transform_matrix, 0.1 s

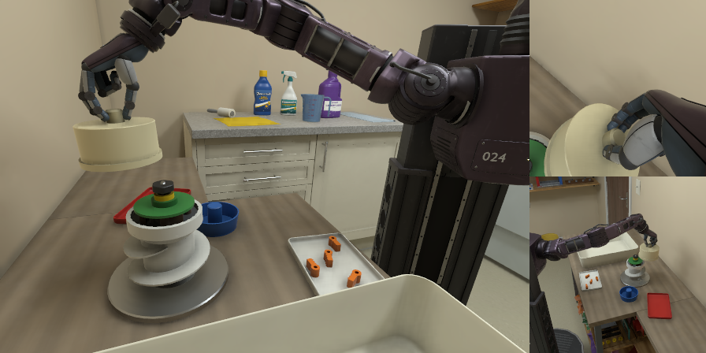R 293 -669 1079, 0 1 -100, 51 -86 -1, 18, tips 11 24 104, 20 52 105, 5 56 106, -8 36 47, -18 35 43. Base. Camera 680 -360 1139, -93 -16 -34, -18 98 4
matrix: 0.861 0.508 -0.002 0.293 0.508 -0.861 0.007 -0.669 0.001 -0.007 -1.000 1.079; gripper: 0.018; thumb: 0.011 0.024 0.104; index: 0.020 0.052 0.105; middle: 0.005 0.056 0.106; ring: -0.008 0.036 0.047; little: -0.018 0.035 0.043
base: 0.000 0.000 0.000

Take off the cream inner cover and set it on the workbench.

matrix: 0.862 0.508 -0.003 0.285 0.508 -0.862 -0.002 -0.702 -0.004 0.000 -1.000 1.046; gripper: 0.003; thumb: 0.013 0.043 0.098; index: 0.018 0.044 0.102; middle: 0.005 0.042 0.100; ring: -0.009 0.035 0.047
